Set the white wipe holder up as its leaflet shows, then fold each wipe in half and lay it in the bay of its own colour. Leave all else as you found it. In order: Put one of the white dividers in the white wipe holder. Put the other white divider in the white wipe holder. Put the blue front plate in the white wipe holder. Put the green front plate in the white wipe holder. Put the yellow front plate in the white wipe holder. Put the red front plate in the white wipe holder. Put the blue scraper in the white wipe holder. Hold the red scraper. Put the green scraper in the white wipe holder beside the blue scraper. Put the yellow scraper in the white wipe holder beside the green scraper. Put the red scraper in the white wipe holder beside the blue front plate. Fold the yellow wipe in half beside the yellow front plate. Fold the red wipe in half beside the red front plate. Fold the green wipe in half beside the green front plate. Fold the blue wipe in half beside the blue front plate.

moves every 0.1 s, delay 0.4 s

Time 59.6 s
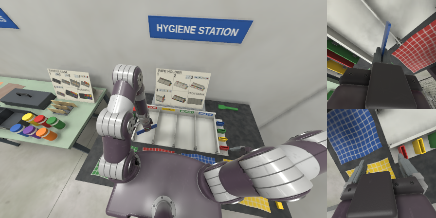C554 R612687288460591516536500593092e603574269 L474691336500600500540500408007e471564328

L541501487500509500500
L543501488500507499500
L544501489500507499500
L545501490500507500500
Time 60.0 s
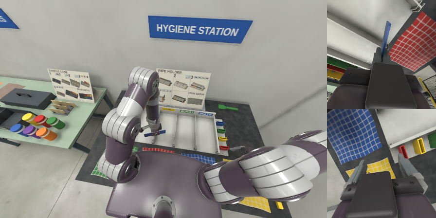C554 R612687288460591516536500593092e603574269 L489691328499600500519500402007e486564324

L545500490500507500500
L546500490500507500500
L546501489500507499500
L545502488500506499500
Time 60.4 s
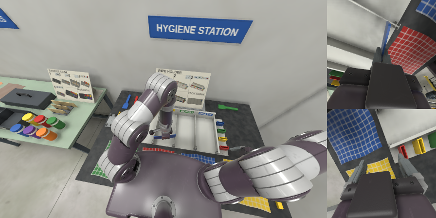C554 R611687288460591516536500593092e603574269 L507692323500600500508500400007e501565317

L545502488500506499500
L545502488500507499500
L544502488500507499500
L543502488500506499500
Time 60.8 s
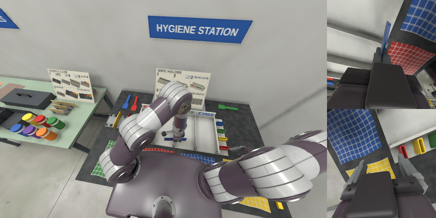C554 R611687288460591516536500593092e603574269 L527693319499600500498500400007e512567308

L542503489500504499500
L539503492500502499500
L536503493500501499500
L533504494
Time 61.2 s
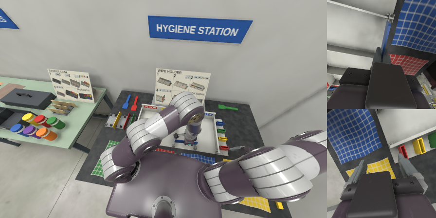C554 R611687288460591516536500593092e603574269 L545694314499600500488500401007e521572301

L530504495
L523502496
L515501497
hold
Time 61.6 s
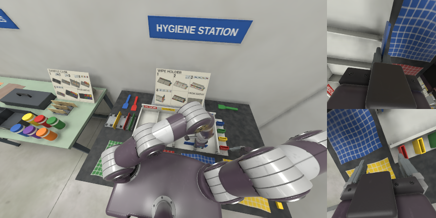C554 R611687288460590516536500593092e603574269 L559696311499600500485500401007e527578296

L501499499
L499499500
hold
hold
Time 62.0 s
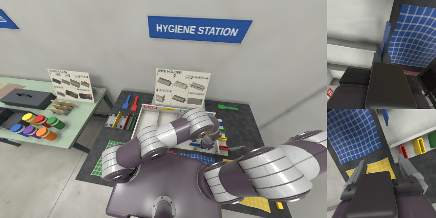C554 R611687288460590516536500593092e603574269 L570697310500600500485500401007e531583294

hold
hold
L498499500
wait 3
L504500498
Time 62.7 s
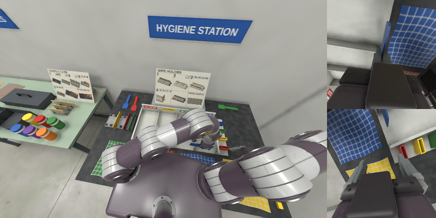C554 R611687288460590516536500593092e603574269 L570697310500600500485500401007e531584294

L510502497
L518504495
L523505493
L523506493
L520506494
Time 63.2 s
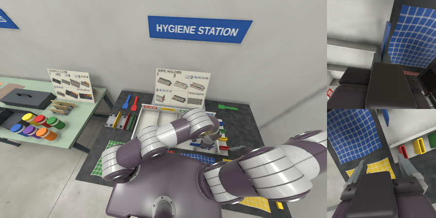C554 R611687288460590516536500593092e603574269 L571697310500600500485500401007e531584294

L513507496
L506507498
L501506499
L499504499
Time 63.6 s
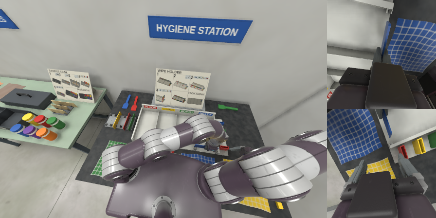C554 R611687288460590516536500593092e603574269 L579700307499600500485500401007e534591291

hold
hold
L499499500
hold
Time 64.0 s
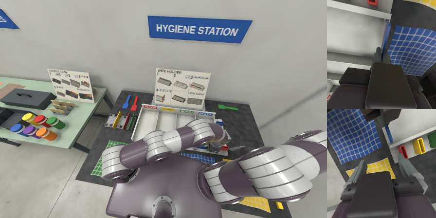C554 R611687288460590516536500593092e603573269 L583703307500600500485500401007e536596291

hold
L499501499
L499502499
L499503499
L499503500
L498503500
